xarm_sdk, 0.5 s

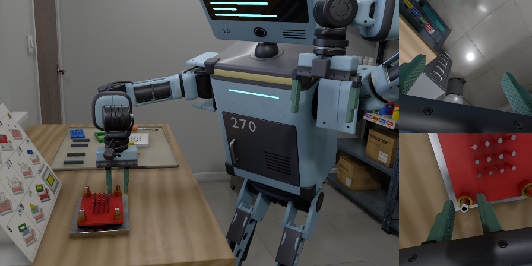R 483 -223 49, -1 0 -100, 78 -62 -1, 33. L 332 277 337, 0 0 -100, 0 100 0, 110. Base. Camera 1110 562 491, -76 -60 -26, -63 77 5
right.set_servo_cartesian([482.6, -223.2, 48.8, -179.4, 0.5, 51.7])
right.set_gripper_position(254)
left.set_servo_cartesian([331.5, 276.9, 337.5, 180.0, -0.1, -180.0])
left.set_gripper_position(850)
base.move(0.0, 0.0, 0.0)

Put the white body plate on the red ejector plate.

right.set_servo_cartesian([450.2, -281.0, 96.9, -179.2, 0.6, 52.2])
right.set_gripper_position(362)
left.set_servo_cartesian([331.4, 277.0, 337.6, 180.0, -0.1, -180.0])
base.move(0.1, 0.2, 0.0)
